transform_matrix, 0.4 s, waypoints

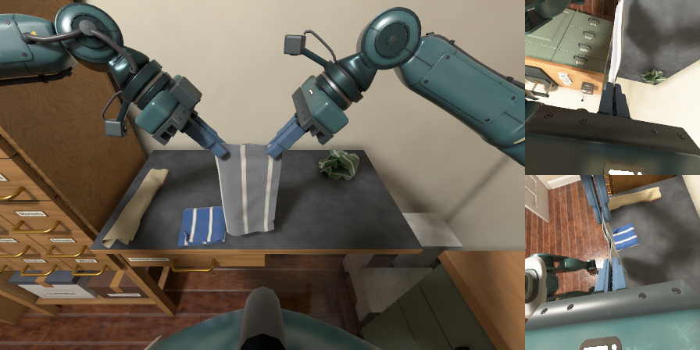R 421 -21 1164, -2 64 -77, 100 1 -1, 4. L 420 75 1165, 0 -64 -77, 100 0 0, 3. Base. Head 0 42. Camera 113 0 1379, 74 0 -67, 0 -100 0
right matrix: -0.006 1.000 -0.015 0.421 0.768 0.014 0.640 -0.021 0.640 -0.008 -0.768 1.164; gripper: 0.004
left matrix: -0.003 1.000 -0.003 0.420 0.767 0.000 -0.642 0.075 -0.642 -0.004 -0.767 1.165; gripper: 0.003
base: 0.000 0.000 0.000
head: 0.001 0.735

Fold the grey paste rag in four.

right matrix: -0.006 1.000 -0.016 0.405 0.768 0.014 0.640 -0.022 0.640 -0.008 -0.768 1.148; gripper: 0.005
left matrix: -0.003 1.000 -0.002 0.402 0.767 0.001 -0.642 0.075 -0.642 -0.004 -0.767 1.149; gripper: 0.004
